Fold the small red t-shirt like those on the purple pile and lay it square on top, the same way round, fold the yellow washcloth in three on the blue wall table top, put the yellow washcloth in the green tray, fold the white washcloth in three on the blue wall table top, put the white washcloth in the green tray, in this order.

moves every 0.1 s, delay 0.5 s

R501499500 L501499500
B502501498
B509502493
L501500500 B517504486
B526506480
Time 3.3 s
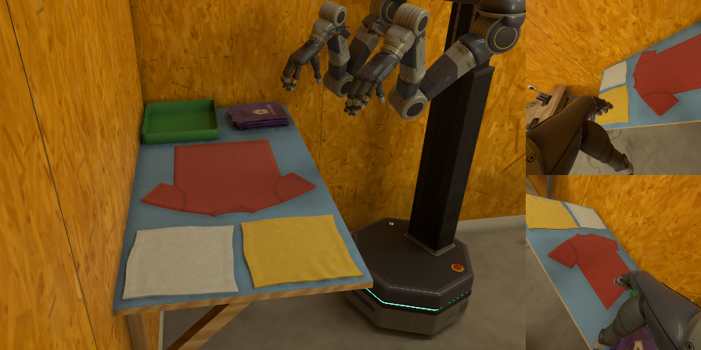C530 R535634632500600500416500446096t515488623i521606624m504606625r487607622l472604602e571649681 L569620552500600500584500554096t515512623i521394624m504394625r487393622l472396602e611634597

B533508474
B540509469
R501500500 B545510464
B550511460
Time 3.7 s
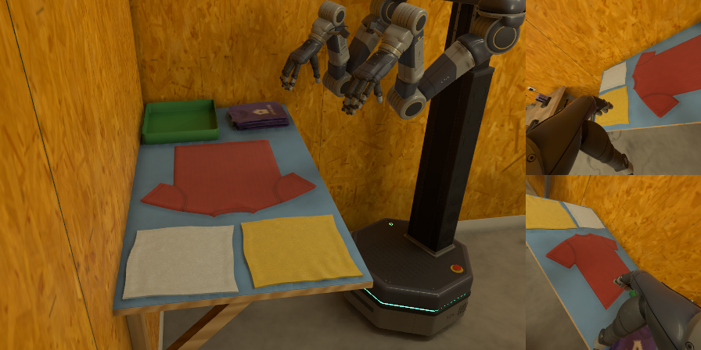C530 R533633632500600500415500448096t515488623i521606624m504606625r487607622l472604602e569649680 L565619552500600500585500553096t515512623i521394624m504394625r487393622l472396602e607634595

B553512458
B555512457
B555512456
B554512457
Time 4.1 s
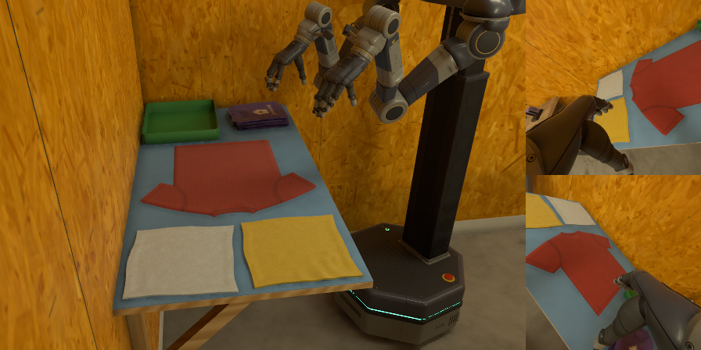C530 R518634631500600500410500456096t515488623i521606624m504606625r487607622l472604602e559649676 L542620548500600500590500544096t515512623i521394624m504394625r487393622l472396602e589634587

B551511459
L502499501 B548510462
B543509466
B536509471
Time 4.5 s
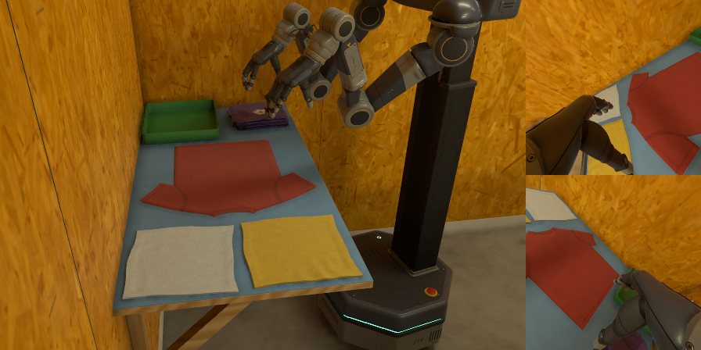C530 R498634632500600500405501468096t515488623i521606624m504606625r487607622l472604602e545649672 L511620547500600500595500532096t515512623i521394624m504394625r487393622l472396602e562634580

B529507476
B522505482
B514503489
hold
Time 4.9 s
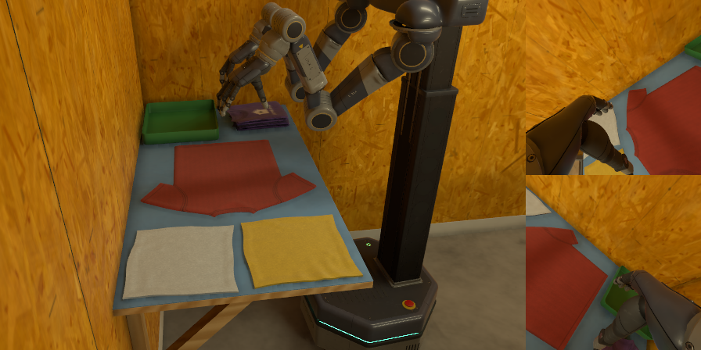C530 R480634636501600500402501480096t515488623i521606624m504606625r487607622l472604602e532649670 L483620550500600500598500520096t515512623i521394624m504394625r487393622l472396602e538634576

hold
hold
hold
hold
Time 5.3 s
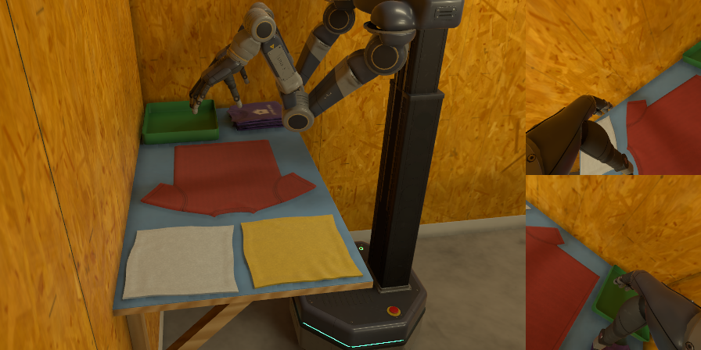C530 R472634639501600500401501486096t515488623i521606624m504606625r487607622l472604602e526649669 L470620552500600500599500515096t515512623i521394624m504394625r487393622l472396602e526634576

hold
hold
hold
hold
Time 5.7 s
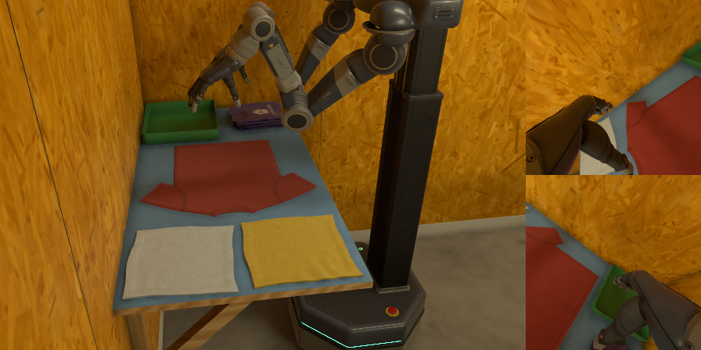C530 R473634639500600500401500486096t515488623i521606624m504606625r487607622l472604602e526649669 L471619553500600500599500515096t515512623i521394624m504394625r487393622l472396602e526634576

R505503499t500508501i500492501m500492500r500492500l500494503 L509503501500499500500t500492501i500508501m500508500r500508500l500506503
R509506498t500512501i500488501m500488500r500488500l500491505 L516508503500497500500t500489501i500512501m500512500r500512500l500509505
R512508498t500513501i500487500m500488500r500488500 L520510504500496500500t500488501i500513500m500512500r500512500
R513510498t500512500i500489500m500488500r500488500l501494503 L522511504500496500500t500488500i500511500m500512500r500512500l501506503e517513508
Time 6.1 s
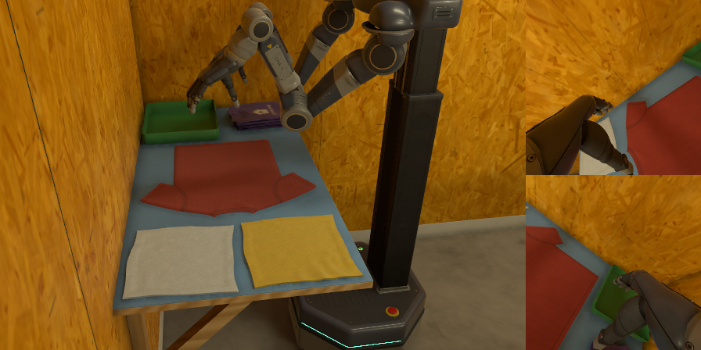C530 R472634639500600500401500486096t515488623i521606624m504606625r487607622l472604602e525649669 L470620552500600500599500515096t515512623i521394624m504394625r487393622l472396602e526634576

R513511498t500512500i500488500m500488500r500488500l501491503 L524513505500496500500t500488500i500512500m500512500r500512500l501509503e520513510
R514512498t500512500i500487500m500488500r500488500l501489502 L525514505500495500500t500488500i500513500m500512500r500512500l501511502e523515507
R515513498t500512500i500488500m500488500r500488500l500487501 L526516505500495500500t500488500i500512500m500512500r500512500l500513501e526518503
R515514498t500510500i500495500m500489500r500489500 L527518505500495500500t500490500i500505500m500511500r500511500
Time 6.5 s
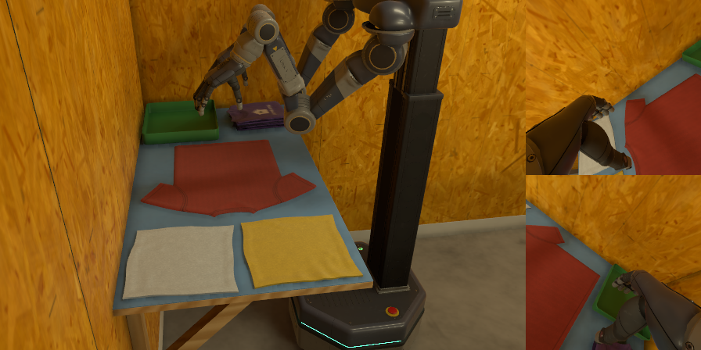C530 R475636639500600500401500486080t515500624i521593625m504595625r488595622l472596606e529651669 L475623554500600500598500518080t515501624i521407625m504405625r488405622l472404606e530638576

R515515497t500507500i500495500m500495500r500495500l499492499 L528519506500494500500t500492500i500505500m500505500r500505500l499508499
R515516497t500502500i500496500m500496500r500497500l500497500 L528520506500494499500t500498500i500504500m500504500r500504500l500503500
R515517497t500499500i500499500m500499500l500497500 L528522506500494499500t500501500i500501500m500501500r500502500l500503500
R515517497t500505499i500497499m500497499l500499500 L528523506500494500500t500496499i500502499m500503499
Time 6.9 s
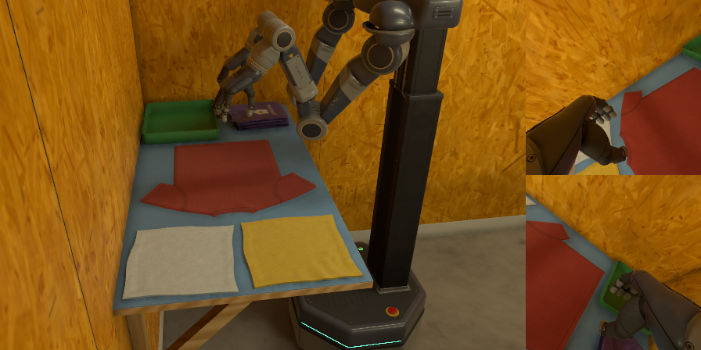C530 R481642638500600500401500486049t515514625i521577625m504580625r488580622l473582610e538656668 L486629556500600500597500525050t515486625i521423625m504420625r488420622l473418610e541645579

R514518497t500502500i500499500m500499500r500499500 L528524506500494500500t500498500i500501500m500501500
R513518497t500504500i500498500m500499500 L527525506500494500500t500496500i500503500m500501500
R513519498t500499500i500501500 L525525506500494500500t500493499i500505500m500502500
R512519498 L525525506501493499500t500501500i500499500m500499500
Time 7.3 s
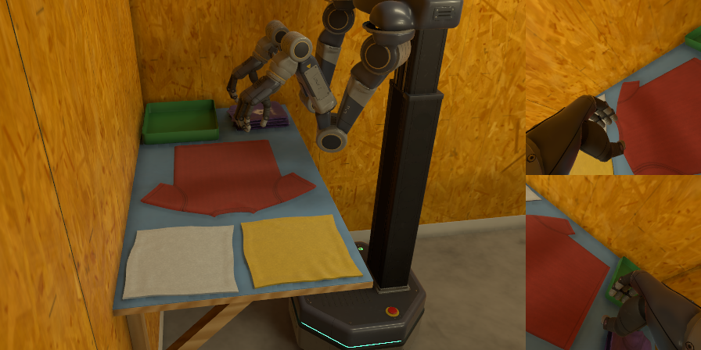C530 R487649637500600500401500486038t515520625i521572625m504573625r488573622l472575609e552659666 L498639559500600500594500534038t515480625i521428625m504427625r488427622l473425609e558655576

R511519498i500501500 L524525505501493500500m500499500
R511519499500500501500 L522525505500494500500
R510518499 L521524505500494500500
R509517498 L520524505501493500500
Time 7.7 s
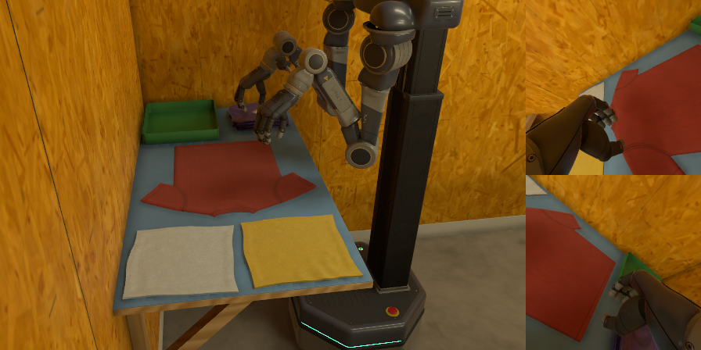C530 R493658636500600500401500486033t515523624i521571625m504571625r488572622l472574609e568661662 L510650561499600499590501543031t515475624i521431625m504429625r488428622l472426609e579661561

R508517498 L517524505501493500500
R507517499 L516524505500493499500
R506516500 L514522505500494499500
R505514499 L513521504500495500500
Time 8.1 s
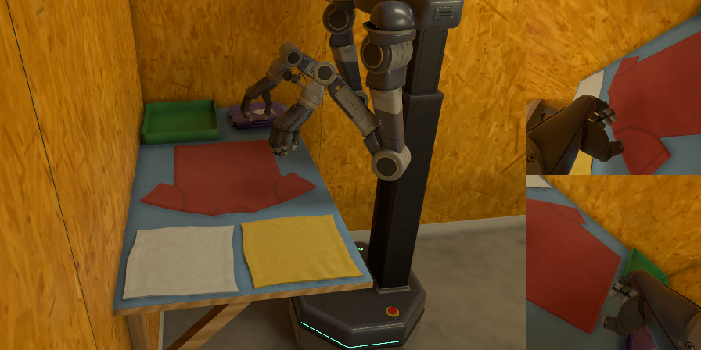C530 R497666635500600500401500485035t515522624i521572625m504571625r488572622l472574609e584658658 L520661564499600499586501552035t515478624i521428625m504428625r488428622l472426609e593658542

R505512499 L511519503500495500500e503493486
R504510500 L509515502500496500500e501496490
R503506500 L505508501e501498496
R501502500 L502502501
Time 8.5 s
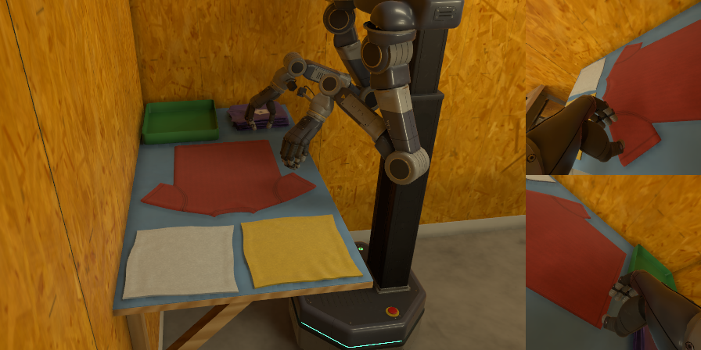C530 R500675634500600500401500485035t515522624i521572625m504571625r488572622l472574609e594655657 L527673566500600500579500561036t515478624i521428625m504428625r488428622l472426609e598654532

hold
hold
hold
hold
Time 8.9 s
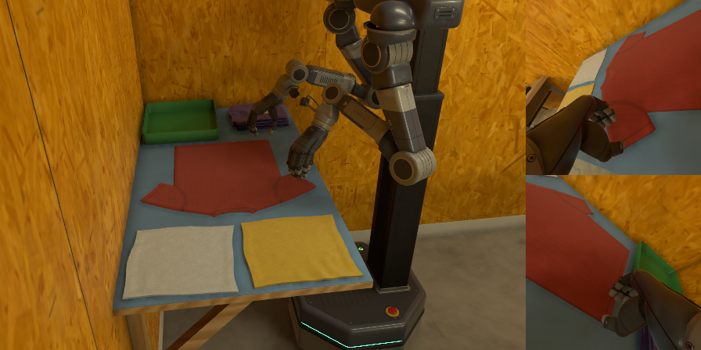C530 R502678634500600500401500485035t515522624i521572625m504571625r488572622l472574609e599653656 L530678567500600500576501565036t515478624i521428625m504428625r488428622l472426609e599652528

R501504500 L501504500
R501508500 L501509500
R501511500 L501512501
R500513501 L501512501
R500512501 L501511500
R501509500 L501509500
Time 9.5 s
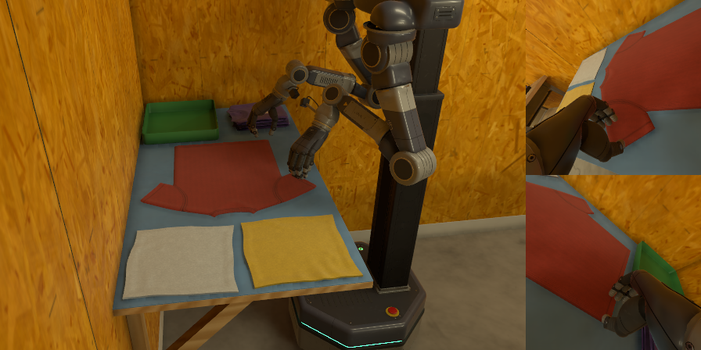C530 R502679634500600500401500485035t515522624i521572625m504571625r488572622l472574609e599652656 L530679567500600500576500565036t515478624i521428625m504428625r488428622l472426609e599652527

R501505500 L500506501
hold
hold
L501499500
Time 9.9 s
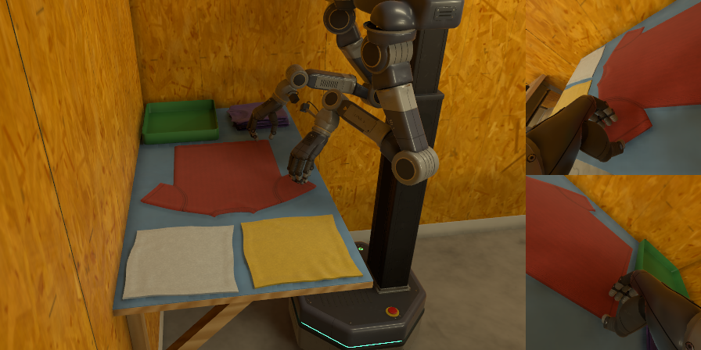C530 R501684634500600500401500485035t515522624i521572625m504571625r488572622l472574609e601651656 L530684567500600500576500564036t515478624i521428625m504428625r488428622l472426609e601651526

hold
hold
hold
L501499501
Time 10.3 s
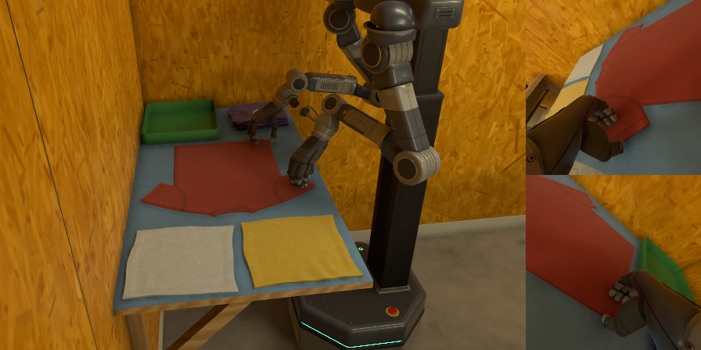C530 R502686634500600500401500485035t515522624i521572625m504571625r488572622l472574609e601651656 L530686567500600500576500565036t515478624i521428625m504428625r488428622l472426609e601651526

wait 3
R500501500 L500501500
R500503500 L500502500
L501502500
hold
Rm500501500
hold
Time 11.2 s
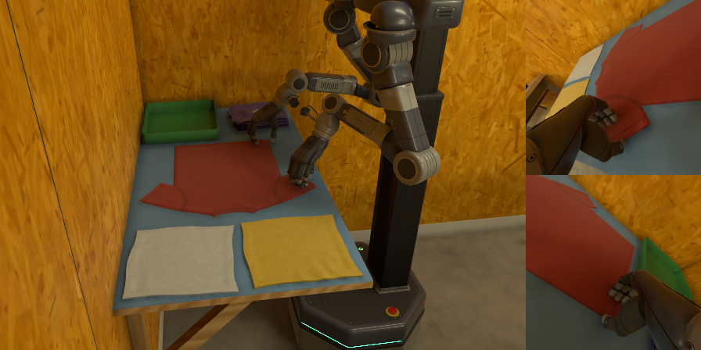C530 R502686634500600500401500485035t515522624i521572625m504571625r488572622l472574609e601651656 L531686567500600500576500564036t515478624i521428625m504428625r488428622l472426609e601651526

hold
R501501501 L500501501
R501503501e501499496 L500503501i500501500
Ri500500501m500501501e501499496
hold
Li500500501m500499501
hold
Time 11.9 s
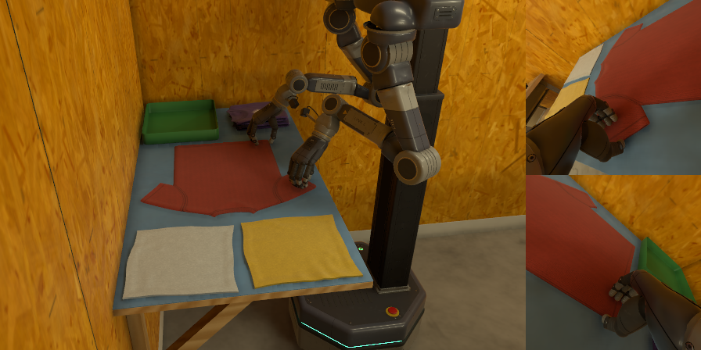C530 R502687634500600500401500485035t515522624i521572625m504572625r488572622l472574609e602651656 L531686567500600500576500564035t515478624i521428625m504428625r488428622l472426609e601651525

Rt500504500i500494500m500496500r500496500l500496500 Lt500496500i500504500m500503501r500504500l500504500
R501503500500500501500i500493499m500495500r500495500l500495500 L501503501499500501500t500495500i500506500m500505500r500505500l500505500
R502503501500500502500t500504500i500493499m500495500r500495500l500495500 L501503501498500502500i500507500m500505500r500505500l500505500
R502502501500500501500t500504500i500493500m500495500r500495500l500495500 Lt500496500i500506500m500505500r500505500l500505500
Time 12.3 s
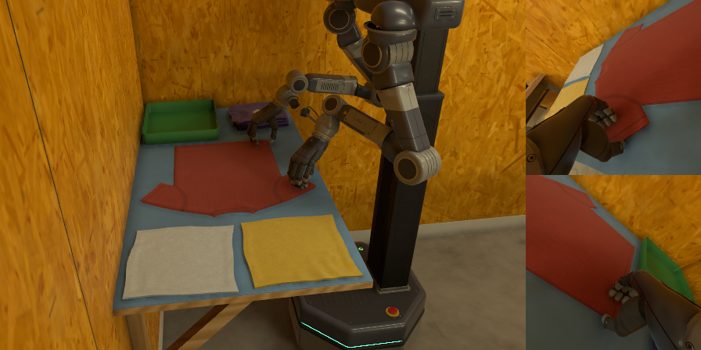C530 R502687634499600500401499485035t515522624i521572626m504572625r488572622l472574609e602650655 L531686567499600499576501565035t515478624i521428626m504428625r488428622l472426609e601651525

Rm500495500r500495500l500495500 Lt500496500i500507500m500505500r500505500l500505500
Rt500503500i500495500m500495500r500495500l500495500 Lt500496500i500507500m500505500r500505500l500505500
Rt500504500i500493499m500495500r500495500l500495500 Lt500495500i500507499m500505500r500505500l500506500
Rt500504500i500493499m500495500r500495500l500495500 Lt500495500i500508499m500505500r500505500l500506500
Rt500504500i500494500m500495500r500494500l500495500 Lt500495500i500507499m500505500r500505500l500506500
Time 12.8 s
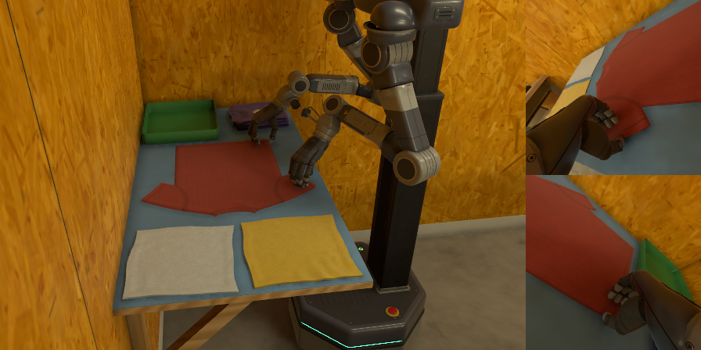C530 R502687634496600500401496485024t515527624i521564626m504566625r488566622l472568609e604649655 L531686567497600498576504565025t515474624i521435626m504434625r488434622l472432609e601651525

Rt500504500i500495500m500495500r500494500l501494500 Lt500494500i500506500m500505500r500505500l500506500
Rt499504500i500494500m500495500r500494500l501494500 Lt500493500i500505500m500505500r500505500l500506500
Rt499504500i500493499m500495500r500494500l500494500 Lt500492499i500506499m500505500r500505500l501506500
Rt500505500i500493499m500495500r500494500l500495500 Lt500491499i500507498m500505500r500506500l501506500
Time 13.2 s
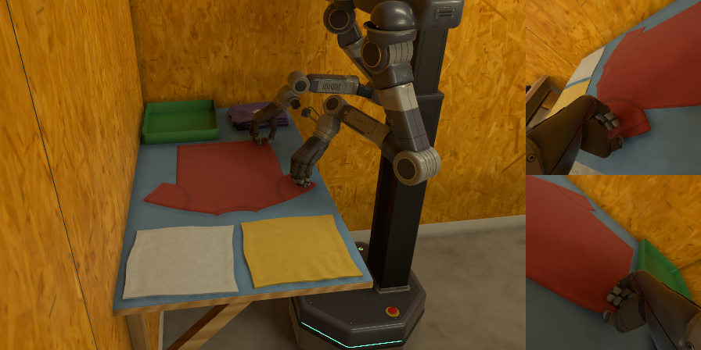C530 R501687634496600500401496485013t515530624i521558625m504559625r488560622l472562609e604649654 L530686567497600498576504565015t515471625i521442626m504440625r488440622l472439609e601651525

Rt500506500m500495500r500495500l500495500 Lt500491499m500506500r500506500
Rt500507500i500496499m500494500 Lt500495499i500501500m500506500
R501503500t501510497i499494498m500497498 Lt501487496i499505498m500502498
Rt502523491i498487494m500493496 Lt502474491i498513495m500505497
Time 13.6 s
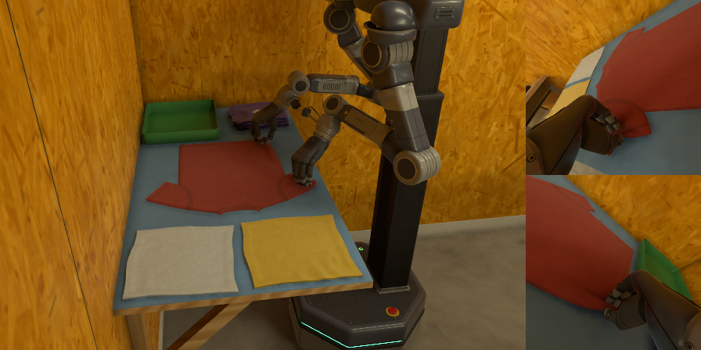C530 R501687634496600500401496485003t515534625i521552626m504553626r488552622l472554609e604649655 L531686567497600498576503565005t515467625i521448626m504446626r488447622l472447610e601651525

Rt504534484i497481491m501490495 Lt504464484i498519491m501507495
Rt505537482i497480490m501490495 Lt504463483i498520491m501508496
hold
Rt504536483
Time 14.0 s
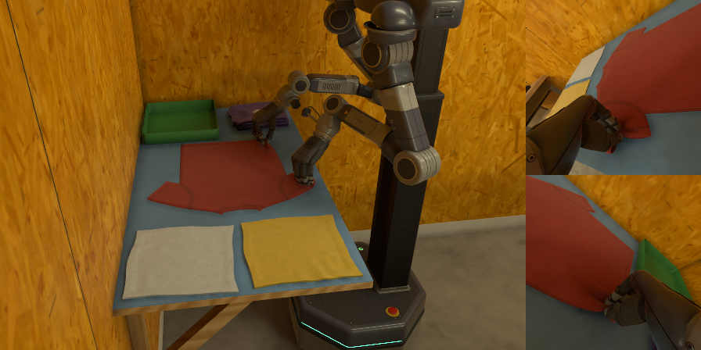C530 R501686634496600500401496485000t515535626i522550626m504550626r488547622l472549609e604649655 L531686567497600498576504565001t515466626i521449626m504452626r488453622l473451610e601651525

Lt504464482i496521490m500509495
Li496521490
hold
Lt503463482m502507497
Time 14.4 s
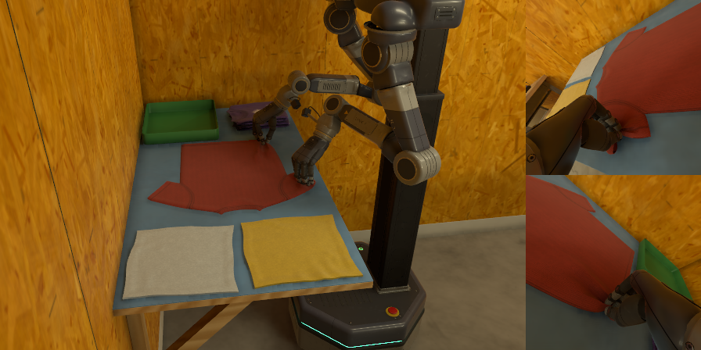C530 R502687634496600500401496485000t515538625i522550626m503548625r488547622l472549609e604649655 L531686567497600498576504565000t516463625i522449626m505452625r488453622l473451610e601651525

hold
R500501500 L499500499
R499499499 L496493499500502499500
R498495499500500499500 L493486498500505499500
